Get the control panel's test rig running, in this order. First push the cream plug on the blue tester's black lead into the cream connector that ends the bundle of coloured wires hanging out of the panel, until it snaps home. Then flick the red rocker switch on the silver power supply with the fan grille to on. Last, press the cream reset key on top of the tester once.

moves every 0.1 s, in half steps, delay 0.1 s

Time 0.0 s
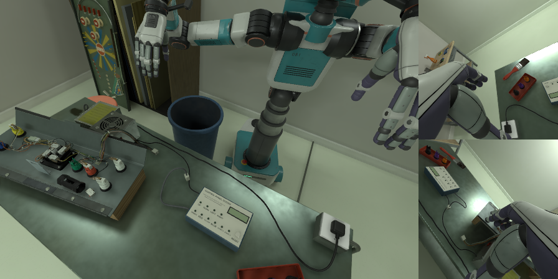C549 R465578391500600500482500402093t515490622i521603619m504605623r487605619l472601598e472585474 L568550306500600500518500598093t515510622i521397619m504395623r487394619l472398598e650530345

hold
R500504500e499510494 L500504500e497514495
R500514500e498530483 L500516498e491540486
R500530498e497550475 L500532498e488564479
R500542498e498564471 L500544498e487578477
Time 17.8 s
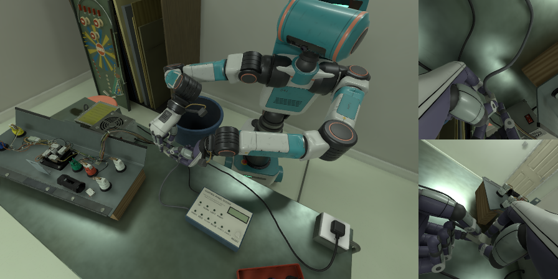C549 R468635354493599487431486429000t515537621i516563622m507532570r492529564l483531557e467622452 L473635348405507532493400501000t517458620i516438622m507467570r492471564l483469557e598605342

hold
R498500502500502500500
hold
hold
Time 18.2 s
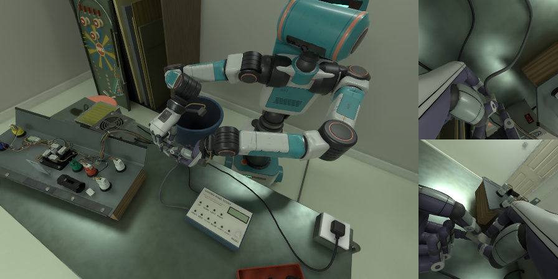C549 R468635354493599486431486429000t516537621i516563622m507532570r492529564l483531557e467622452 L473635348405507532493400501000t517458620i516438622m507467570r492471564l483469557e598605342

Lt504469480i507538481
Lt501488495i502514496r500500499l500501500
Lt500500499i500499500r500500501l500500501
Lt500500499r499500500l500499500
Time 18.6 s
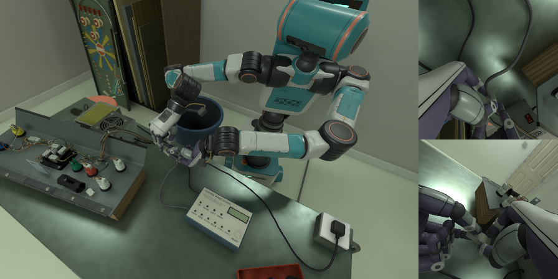C549 R468635354493599486431485430000t516537621i516563622m507532570r492529564l483531557e467622452 L473635348405507532493400501000t517459621i516438622m507467570r492471564l483469557e598605342

L504500499i500498500r499500500l500499500
Lt500499499i500499500r500500499
Rt505540474r499500498 Lt500501499i500497500
Lt499507500i499492501m500500504r500500503l500500502
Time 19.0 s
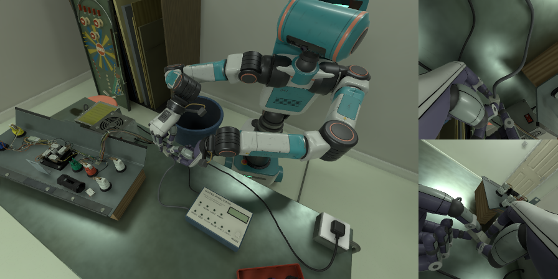C549 R468635354493599486430486430000t519537621i516563622m507532570r492529564l483531557e467622452 L474635348405506532493400500000t517462621i516436622m507467570r492471565l482468557e598605342

R500498500 Lt498512501i499492501m500499506r500499506l500500505
Rt503539475 Lt498514501m500498511l500500510
Lt499508501m500499506r499498509l500499507
Lt500502501m500500507l500499508
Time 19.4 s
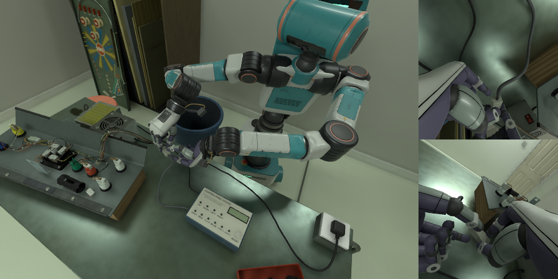C549 R467635354493599486430485430000t520538621i516563622m507532570r492529564l483531557e467622452 L474635348405506532493400500010t516472621i515428623m507466576r492471570l482469561e598605342

Lt500499500i500501499m500499506l500500505
Lt500498500i500502500r500499503l500500504
Rt502538476i511451470 Li500502500l500500503
Li500502500m499499502
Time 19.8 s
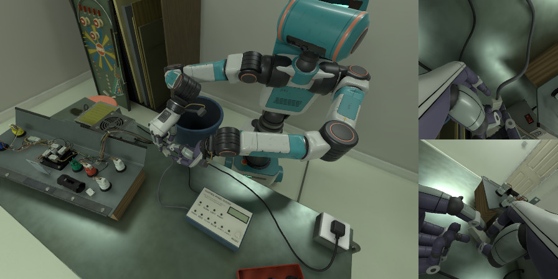C549 R467635354493599486430486430000t520538621i516563622m507532570r492529564l483531557e467622452 L474635348405506532493400500013t515475622i515429623m507465584r491469577l482468568e598605342

Lm499499502
hold
L502498500
L513496499
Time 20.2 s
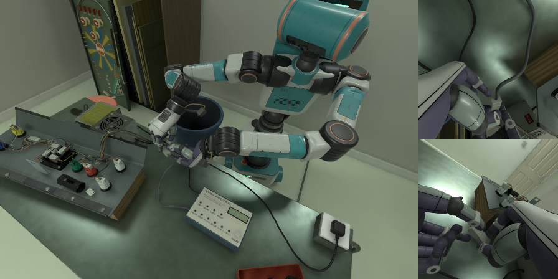C549 R467635354493599486430486430000t519538621i516563622m507532570r492529564l483531557e467622452 L474635348405506532493400500011t515474622i515431623m506464587r491468578l482468570e598605342

L525494497
Rt501538476i511451469 L541488493e538484476
L549480491
L550458487
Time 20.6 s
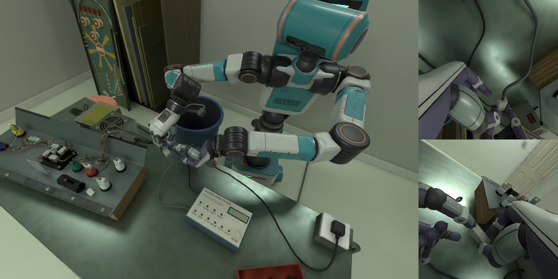C549 R467635354493599486430486430000t518537621i516563622m507532570r492529564l483531557e467622452 L481633347405506531493400500012t515474622i515431623m506464587r491468578l482468570e604603338

L549440484
R496506501503500503500 L553432483
R489514504507500504500e497490503 L558436480
R482526506511500507500e499490504 L561442477
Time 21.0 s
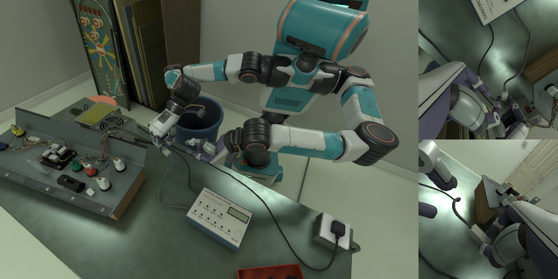C549 R467636354492599488430486430000t516538621i516563622m507532570r492529564l483531557e467622452 L492620343405506531493400500012t515474622i515431623m506464587r491468578l482468570e615597333

R478536507514502509500e498490502 L559452476
R478538505515502507500e496488499 L545468481
R483536504513502507500e496490499 L527480490
R489528504509500506500e498494502 L513490497
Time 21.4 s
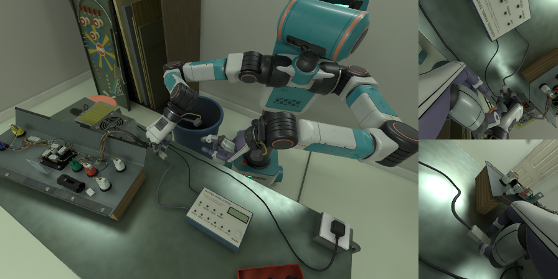C549 R462644355487599498430489429000t514537621i516563622m507532570r492529564l483531557e467620453 L504611338405506531493400500012t515474622i515431623m506464587r491468578l482468570e627592330

R496518501t504530484i508460480r500500499e498494498
R500508500t502511496i502485496l501500500
Rt502500500i500501500r499500500l499500500
Rt502501499r499500500l500500501
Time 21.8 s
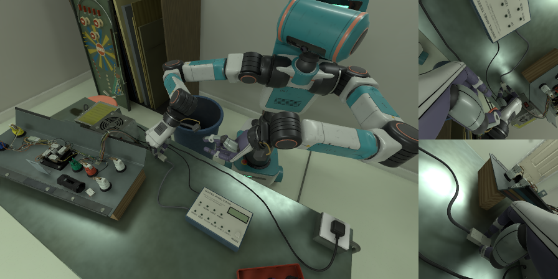C549 R461647356485599501430490429000t513535622i516562622m507532570r492529564l483531557e466618453 L505611338405506532493400500012t515474622i515431623m506464587r491468578l482468570e628592330

Rt501501499i500502500r499500500l500500501
Rt500500499i500501500r501500500l501500500
Rt500498499i500502500
Rt501492500i500508501m500500504r500500503l500500502 L500498500
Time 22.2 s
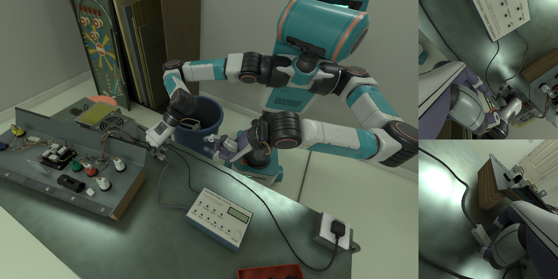C549 R461647356485599501431490429000t514534622i516566622m507532570r492529565l482531557e466619453 L505611338405506532493400500012t515474622i515431623m506464587r491468578l482468570e628592330

Rt501489500i500511500m500501507r499501507l501499506
Ri500512500m500500509r499501506l500500506
Rt500495500i499509499m499503510l500501509
Ri499502499m499502506r500501503l500501505
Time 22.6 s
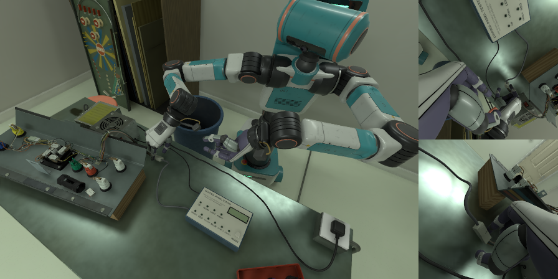C549 R461647356485599501431490429016t515524621i516578623m507533578r492530571l483531562e466618453 L505611338405506532493400500012t515474622i515431623m506464587r491468578l482468570e628592330

Rt500500501i500498500m500503506r500501503l500501503
Ri500497500m500501503r500501503l500501502
Rm500501503r500501503l500501502
Ri500498500m500501503l500501502
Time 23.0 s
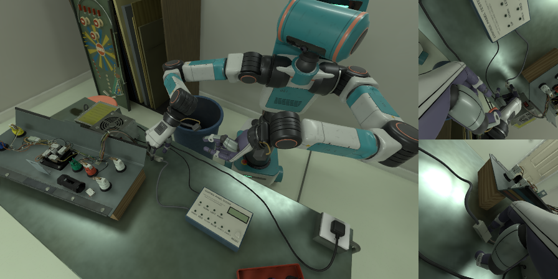C549 R461647356485599501431490429018t515524622i515578623m506535584r492531575l482532566e466618453 L505611338405506532493400500012t515474622i515431623m506464587r491468578l482468570e628592330

Rr500500502l500501502
Rr500500502l500500504
Ri500498500l500500503
Rl500500501
Rl500500501
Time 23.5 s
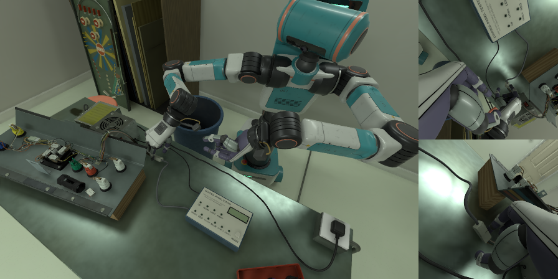C549 R461647356485599501431490429018t515524622i515577623m507536587r492531578l482532570e466618453 L505611338405506532493400500012t515474622i515431623m506464587r491468578l482468570e628592330

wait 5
Ri499500500
hold
hold
hold
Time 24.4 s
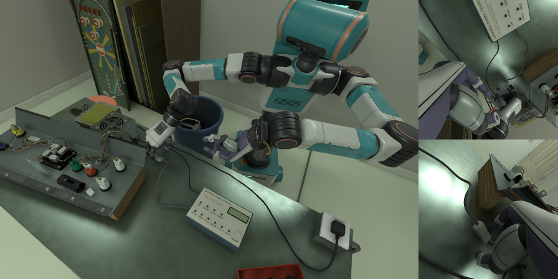C549 R461647356485599501431490429018t515524622i515577623m507536587r492531578l482532571e466618453 L505611338405506532493400500012t515474622i515431623m506464587r491468578l482468570e628592330

hold
hold
Ri501500500
hold
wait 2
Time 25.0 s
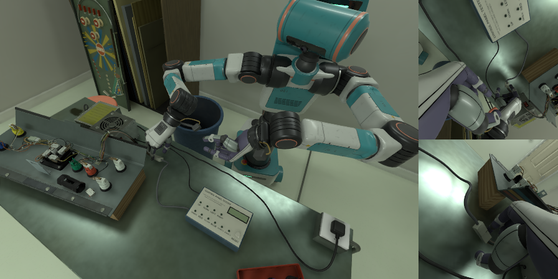C549 R461647356485599501431490429018t515524622i515577623m507536587r492531578l482532571e466618453 L505611338405506532493400500012t515474622i515431623m506464587r491468578l482468570e628592330

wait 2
R499490504
R498478510
R498466516
R497458524
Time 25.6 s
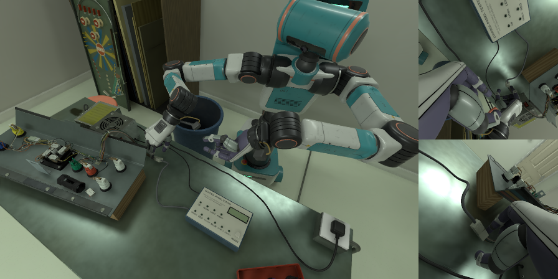C549 R460645357485599501431490429018t515524622i515577623m507536587r492531578l482532571e467619453 L505611338405506532493400500012t515474622i515431623m506464587r491468578l482468570e628592330

R494452538i499499500
R493452552i499498500
R496456556i500497500
R496460554i500497500
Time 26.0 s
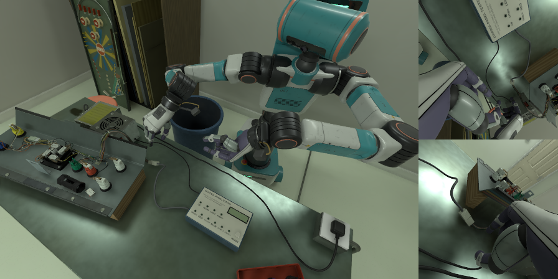C549 R459635365485599501431490429018t515524622i515577623m507536587r492531578l482532571e469625456 L505611338405506532493400500012t515474622i515431623m506464587r491468578l482468570e628592330

R497470540i500497500
R499482524i500497500
R499490512i500497500
hold
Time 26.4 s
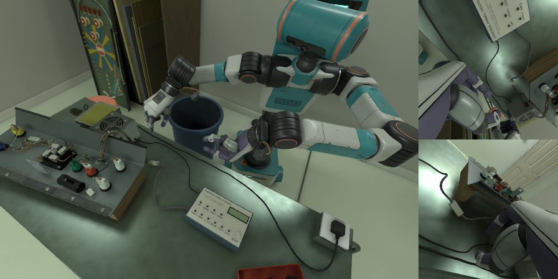C549 R459629374485599501431490429016t515524622i515573623m507536587r492531578l482532571e472629459 L505611338405506532493400500012t515474622i515431623m506464587r491468578l482468570e628592330

hold
hold
Rt504502500i500504500m500501501
Rt528516498i501524498m499506514r499503504l500501501
Rt548535486i504549487m497547536r496522529l498506513
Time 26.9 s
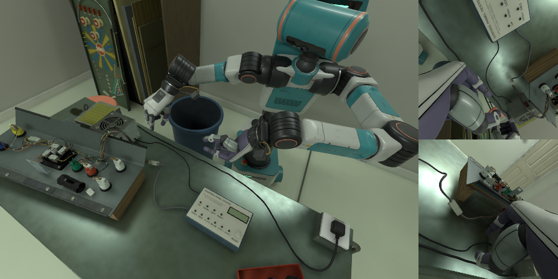C549 R459628374485599501431490429015t515524622i515572623m507536587r492531578l482532571e472629459 L505611338405506532493400500012t515474622i515431623m506464587r491468578l482468570e628592330

Rt548553470i509559474m494592524r490569538l486537531
Rt523561458i509543475m499604495r492597516l477573520
Rt495553460i508525479r495588488l478579498
Rt486530477l488551486
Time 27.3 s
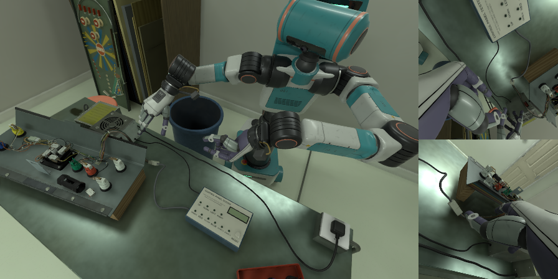C549 R459628374485599501431490429036t571573597i522630603m502617620r483589618l471564601e472629459 L505611338405506532493400500012t515474622i515431623m506464587r491468578l482468570e628592330

Rt488511493i503503496m501505494l498518488
Rt494497507i502494507m500480515r500497503l500501499
Rt494488514i502486513m501428523r502460522l502482511
Rt486482517i502476519m501393492r506410511l512443512
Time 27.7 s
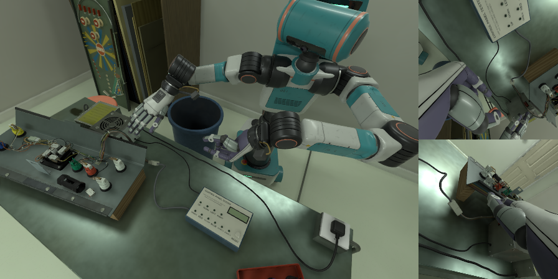C549 R459628374485599501431490429024t557602576i527638595m504644603r483638596l459614588e472629459 L505611338405506532493400500012t515474622i515431623m506464587r491468578l482468570e628592330

Rt478480513i502481514m501405464r508398473l520422488
Rt481488507i501488508r507426452l519434468
Rt490494502i500492504l513467468
Rt497497501m500497488l507491480
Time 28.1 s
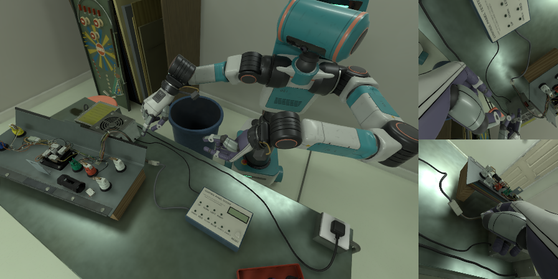C549 R459628374485599501431490429000t536582594i529616613m505533588r490532588l475538586e472629459 L505611338405506532493400500012t515474622i515431623m506464587r491468578l482468570e628592330

Rt500497500m500498492r500500495
Rt500498501r500500498l501499495 Lt504498500i499496500m500499501
Rt500498500 Lt527485498i500479499m499493513r500499503l500499502
Rl501500498 Lt546467487i501452489m498452536r496477531l497492515
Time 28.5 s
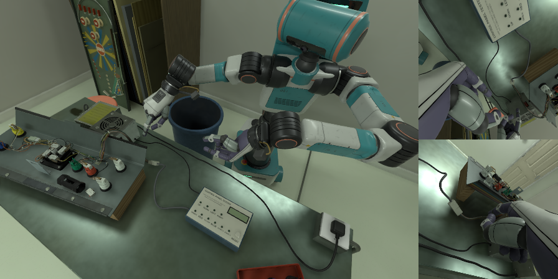C549 R459628374485599501431490429000t533579594i529611615m505529575r492527569l481529566e472629459 L505611338405506532493400500012t516474622i515430623m506464587r491468578l482468570e628592330

Lt547449471i506440475m498414527r492431538l487463532
Lt523441458i507451473m499402501r492404518l480428520
Lt496448460i508474479r495415491l480425500
Lt485468475i507492492l488449485
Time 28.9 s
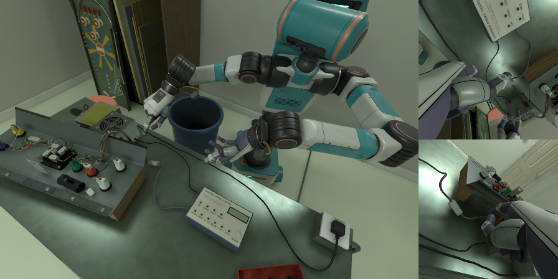C549 R459628374485599501431490429000t533578594i529611615m505529574r492526569l481529565e472629459 L504611338405506532493400500033t570427598i520371604m504387621r484411619l472436601e628592330

Lt489487490i505499499m501493494
Lt495502505i503507507m500520512r500505503l500496497
Lt495512514i503515513m501571517r503545519l502515510
Lt487519518i503518514m501603487r506591503l510556514
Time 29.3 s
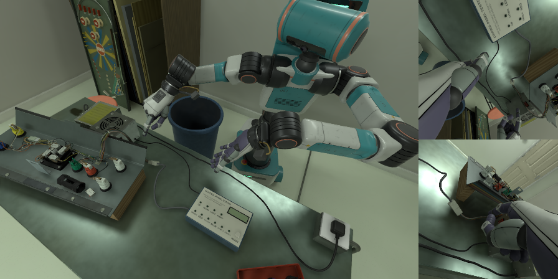C549 R459628374485599501431490429000t533578594i529611615m505529574r492526569l481529565e472629459 L505611338405506532493400500019t557397574i527364597m504360607r483365600l460385587e628592330

Lt479520515i502521513m501591459r508598468l519579489
Lm501550452r508566456l518569471
Lt490509505i500507504l514535468
Lt496502500i500503502r500505488l506508481
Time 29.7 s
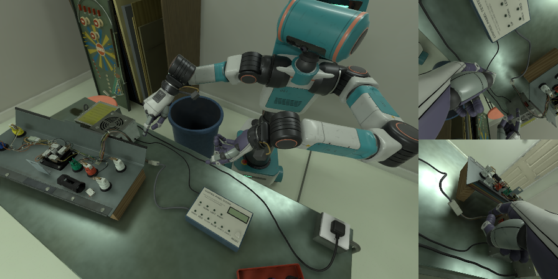C549 R459628374485599501431490429000t533578594i529611615m505529574r492526569l481529565e472629459 L505611338405506532493400500000t537417593i529387614m505468585r491468587l475462587e628592330

Lt498502500m500501496r500501495
R500498500502500500500 L503498497498500498500r500501497l501500495
R498498500505498505500 L507498487497500495500t500502500m500500499r500501497
R496496499508494510500 L517498471494500490500r500501497
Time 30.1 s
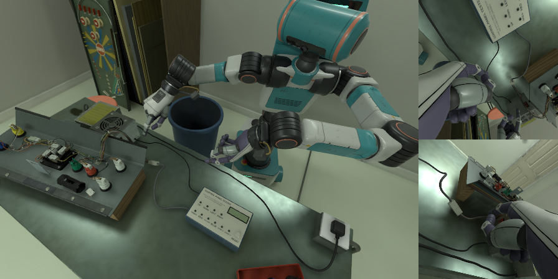C549 R459628374485599502431490429000t533578594i529611615m505529574r492526569l481529565e472629459 L505611338405507532493400501000t533421594i529390616m506471574r492473573l480470567e628592330

R497496497513490513500 L527498451489500483500t500501500r500501497l501501498
R497494497518486518500 L533498434484498478500e501460504
R494494499520484521500 L537498424481498475500r500500498
R494494499519484523500 L542496421481498473500r500500498
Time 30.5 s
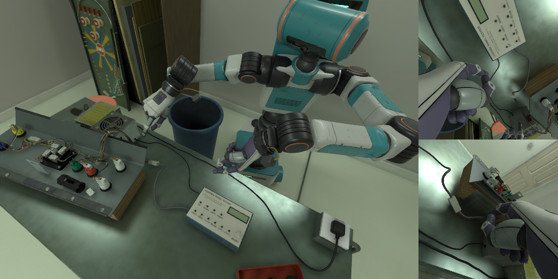C549 R457627374474596510437491423000t533578594i529611615m505529574r492526569l481529565e470624458 L510611327407521530481402508000t533422594i529390616m506471574r492474570l481471565e629587330

R495494497521484523500 L541498419482498471500
R495494497521484523500 L541498419480500471500
R492494498521484523500 L541496419479498473500
R494494499522484521500 L534502423481498473500
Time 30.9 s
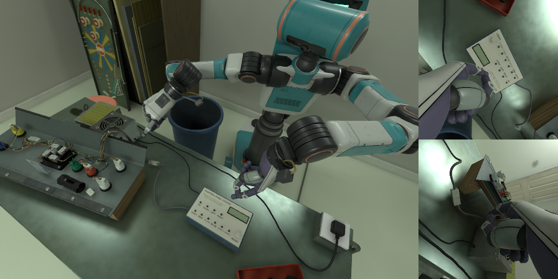C549 R455626374456587521449494414000t533578594i529611615m505529574r492526569l481529565e468619457 L520611309414544525461411522000t533422594i529390616m506471574r492474569l481472564e627579332

R494496499522484521500 L524512431485498476500
R492496498521484523500 L507526450487498483500
R494494499521482523500 L489538477
R494496499521482523500 L479538495497500497500e476510507
